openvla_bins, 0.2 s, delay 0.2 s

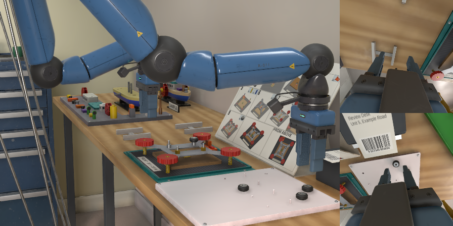R 306 109 1137, 0 98 21, 38 19 -91, 37. L -69 -4 1642, 0 98 21, 37 20 -91, 64. Base. Camera 405, 0 -98 -20

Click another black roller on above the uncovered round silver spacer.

127 143 131 128 128 128 100 128 128 128 128 128 128 173 128 128 128
